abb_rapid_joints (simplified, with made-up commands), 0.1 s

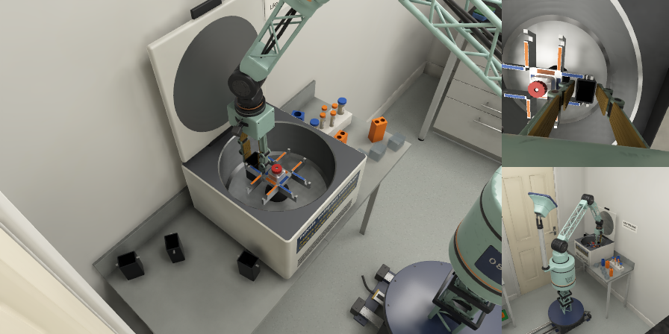R joints 72 49 100 0 31 108, 276 -760 186, 0 0 -100, 0 -100 0, 57. Torso joints 237. Base. Camera 875 -159 1167, -45 -46 -77, -66 74 -6
MoveAbsJ [72.1,49.2,100.3,0.2,30.5,108.0], v10, fine, tool0;
g_MoveTo 57.2;
Set_torso [237.2];
Set_base [0.0,0.0,0.0];

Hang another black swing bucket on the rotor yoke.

MoveAbsJ [72.1,48.1,100.4,0.2,31.4,108.0], v50, fine, tool0;
